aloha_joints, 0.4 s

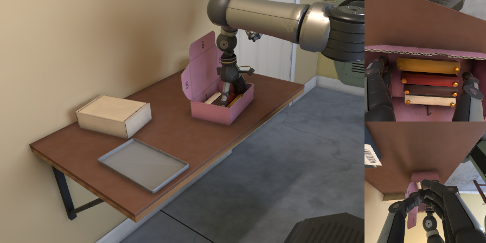R joints 110 49 -116 73 -70 49 -67, 597 -291 213, -6 57 -82, -99 -12 -1, 0, tips 0 -8 145, 23 2 146, 0 6 148, -23 2 146. L joints 97 0 -116 74 -67 19 81, 538 -25 41, -9 -1 -100, -11 99 0, 126, tips 0 87 138, 23 -83 142, 0 -73 147, -23 -83 142. Torso joints 657. Base. Camera -146 1100 695, 57 -66 -49, -79 -61 -8
[1.686, -0.002, -2.030, 1.286, -1.171, 0.326, 1.416, 1.00, 0.000, 0.087, 0.138, 0.023, -0.083, 0.142, 0.000, -0.073, 0.147, -0.023, -0.083, 0.142, 1.928, 0.851, -2.033, 1.274, -1.221, 0.852, -1.177, 0.00, 0.000, -0.008, 0.145, 0.023, 0.002, 0.146, 0.000, 0.006, 0.148, -0.023, 0.002, 0.146, 0.657, 0.000, 0.000, 0.000]

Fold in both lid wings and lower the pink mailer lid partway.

[1.788, 0.088, -1.971, 1.383, -1.249, 0.372, 1.403, 1.00, 0.000, 0.083, 0.141, 0.023, -0.081, 0.143, 0.000, -0.080, 0.143, -0.023, -0.081, 0.143, 1.928, 0.851, -2.032, 1.275, -1.220, 0.851, -1.175, 0.00, 0.000, -0.006, 0.144, 0.023, 0.002, 0.146, 0.000, 0.002, 0.146, -0.023, 0.002, 0.146, 0.657, 0.000, 0.000, 0.000]
